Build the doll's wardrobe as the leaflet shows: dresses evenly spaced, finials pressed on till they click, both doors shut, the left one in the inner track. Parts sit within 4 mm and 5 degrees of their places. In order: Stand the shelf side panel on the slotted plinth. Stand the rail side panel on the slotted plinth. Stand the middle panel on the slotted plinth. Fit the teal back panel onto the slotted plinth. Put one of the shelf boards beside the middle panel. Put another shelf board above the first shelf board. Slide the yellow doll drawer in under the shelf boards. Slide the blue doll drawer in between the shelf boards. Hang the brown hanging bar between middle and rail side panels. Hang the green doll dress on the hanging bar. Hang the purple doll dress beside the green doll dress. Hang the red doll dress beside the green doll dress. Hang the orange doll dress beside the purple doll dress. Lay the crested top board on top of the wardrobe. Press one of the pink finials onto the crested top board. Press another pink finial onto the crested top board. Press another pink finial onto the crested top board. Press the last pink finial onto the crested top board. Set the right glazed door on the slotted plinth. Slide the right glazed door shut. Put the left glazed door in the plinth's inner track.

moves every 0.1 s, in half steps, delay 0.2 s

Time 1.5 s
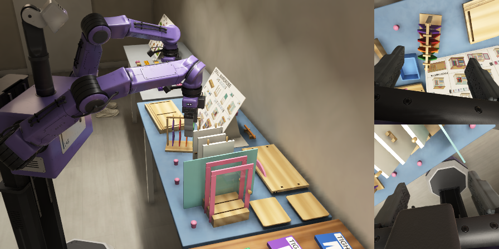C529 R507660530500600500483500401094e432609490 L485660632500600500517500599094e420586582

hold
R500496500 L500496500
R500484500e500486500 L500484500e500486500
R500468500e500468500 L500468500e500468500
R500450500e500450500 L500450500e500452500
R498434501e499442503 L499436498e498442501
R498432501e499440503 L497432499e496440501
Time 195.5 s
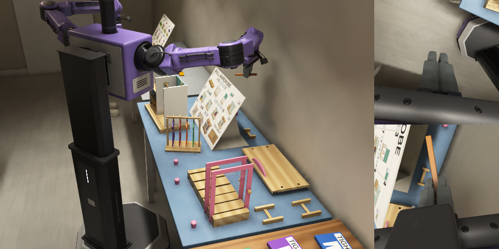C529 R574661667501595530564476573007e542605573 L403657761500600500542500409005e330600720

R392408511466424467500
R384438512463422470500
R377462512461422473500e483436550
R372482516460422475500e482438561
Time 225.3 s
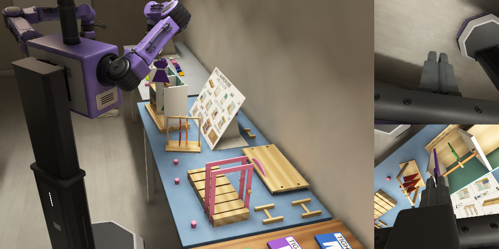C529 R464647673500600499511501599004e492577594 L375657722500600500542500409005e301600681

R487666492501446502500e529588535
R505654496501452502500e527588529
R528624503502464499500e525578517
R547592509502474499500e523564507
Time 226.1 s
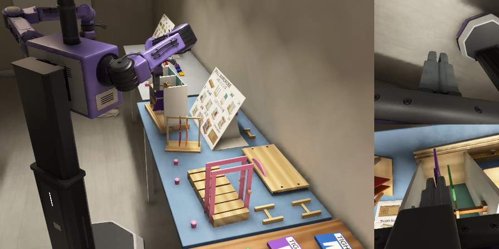C529 R466686674500600499466501594004e499600604 L375657722500600500542500409005e301600681

hold
hold
hold
hold
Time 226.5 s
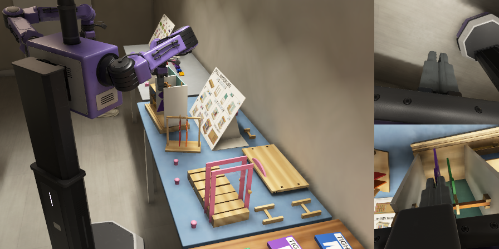C529 R470687676500600499466501594004e500601604 L375657722500600500542500409005e301599681

R498500501
R501500502502502499500
R512500504
R526500508
R538500513
R541500514
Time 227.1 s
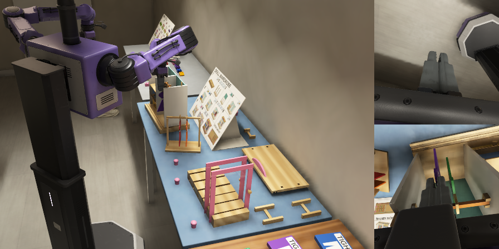C529 R471687676500600500466500594004e500601604 L375657722500600500542500409005e301599681

R533500510
R519500506
R507504502
R502508499499500498500
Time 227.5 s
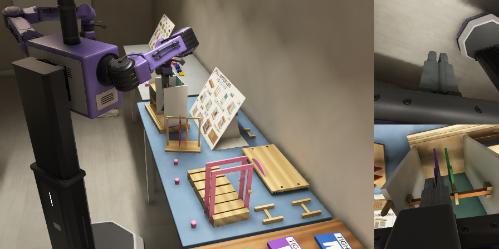C529 R476687678500600500467500594004e500603603 L375657722500600500542500409005e301599681

R500512500
R500514500
R500512500
hold
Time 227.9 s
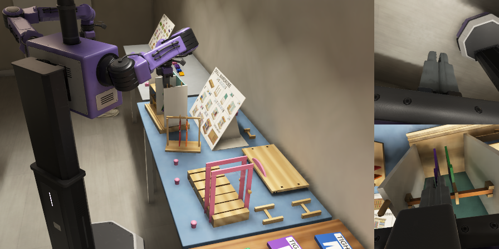C529 R477688678501600500467500594004e500603604 L375657722500600500542500409005e301599681

hold
hold
hold
R500500500500500500510
R500500500500500500508
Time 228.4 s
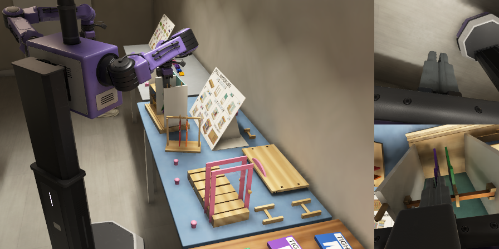C529 R477690678501600500467500594004e500604604 L375657722500600500542500409005e301599681

hold
hold
hold
hold
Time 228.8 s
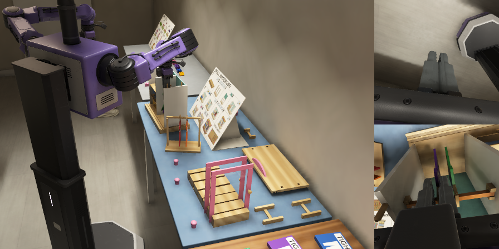C529 R477690678501600500467500594012e500604604 L375657722500600500542500409005e301599681

R495488497
R490474495
R488452496e502478489
R488436496
R492420496500506500500
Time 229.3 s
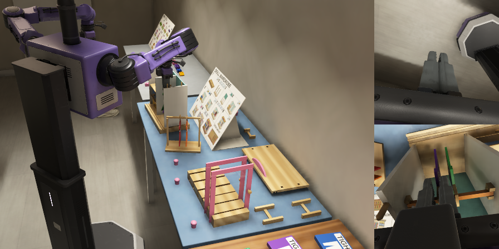C529 R476688678501600500467500594012e500603604 L375657722500600500542500409005e301599681

R494414494500514500500
R500422487500530500500
R504438482500546500508
R512454466500564500500e503456465
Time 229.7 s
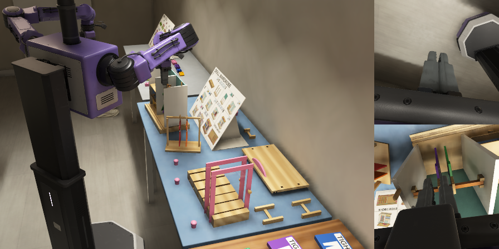C529 R475678677501600500469500595012e500597601 L375657722500600500542500409005e301599681

R518464452501576502500e508456455
R527474436501586502500e514456441
R533482423500588500500e515454432
R536496414498590501500e517458425
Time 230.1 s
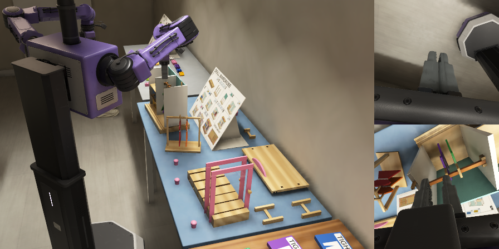C529 R476669673501600500498500600020e500590597 L375657722500600500542500409005e301599681

R537508409498590501500e517464425
R538522407498590501500e515472425
R538534407500588500500e514478428
R539546409500588500500e512484435
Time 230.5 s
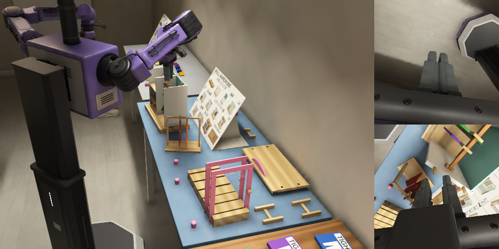C529 R481667661501600500544500590020e503583585 L375657722500600500542500409005e301599681

R536556414500588500500e511488444
R535568416498590501500e509494457
R533576421498590501500e506498468
R530582427498586501500e506500479
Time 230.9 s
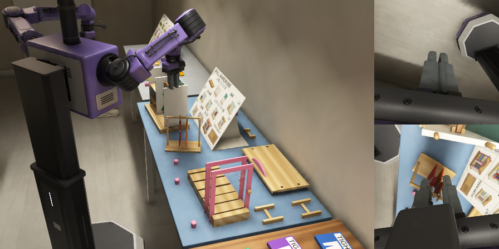C529 R488674647500600500580499559020e505580575 L375657722500600500542500409005e301599681

R528582432500580500500e504502488
R521570444500566500500e503502495
R518552458500550500500e502504499
R511530475500530500500e500502500
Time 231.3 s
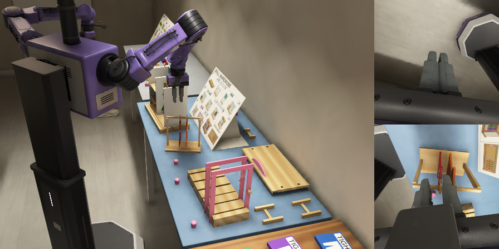C529 R493686635500600500599500516020e506580570 L375657722500600500542500409005e301599681

Re501502502
R501506496
hold
hold
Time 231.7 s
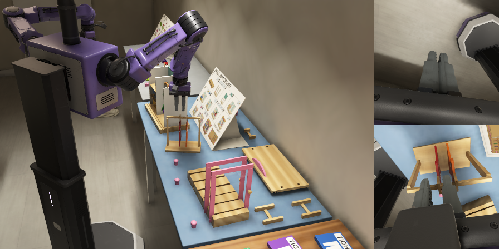C529 R495693630500600500600500494020e507580570 L375657722500600500542500409005e301599681

hold
R502518499
R502536499497500499500
R502554499
